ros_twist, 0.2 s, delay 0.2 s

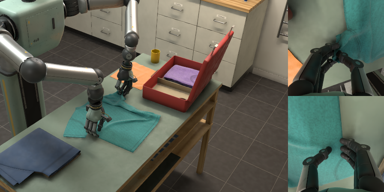R 518 -70 19, -1 -1 -100, 1 -100 1, 22, tips 0 -20 145, 23 19 147, 0 19 147, -23 19 147. L 420 264 28, -6 -17 -98, -33 -93 18, 0, tips 0 8 145, 23 -1 145, 0 -10 149, -23 3 145. Base. Camera 1434 -1076 1190, -44 69 -58, 82 57 5

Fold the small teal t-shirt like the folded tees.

right_twist: {linear: {x: 0.000, y: 0.000, z: 0.000}, angular: {x: 0.00, y: 0.00, z: 0.00}}
right_gripper: {position: 0.023}
right_thumb: {thumb_x: 0.000, thumb_y: 0.000, thumb_z: 0.000}
right_index: {index_x: 0.000, index_y: 0.000, index_z: 0.000}
right_middle: {middle_x: 0.000, middle_y: 0.000, middle_z: 0.000}
right_ring: {ring_x: 0.000, ring_y: 0.000, ring_z: 0.000}
left_twist: {linear: {x: 0.002, y: -0.007, z: 0.001}, angular: {x: -0.01, y: 0.00, z: -0.04}}
left_gripper: {position: 0.000}
left_thumb: {thumb_x: 0.000, thumb_y: 0.000, thumb_z: 0.000}
left_index: {index_x: 0.000, index_y: 0.000, index_z: 0.000}
left_middle: {middle_x: 0.000, middle_y: 0.000, middle_z: 0.000}
left_ring: {ring_x: 0.000, ring_y: 0.000, ring_z: 0.000}
cmd_vel: {linear: {x: 0.000, y: 0.000}, angular: {z: 0.00}}
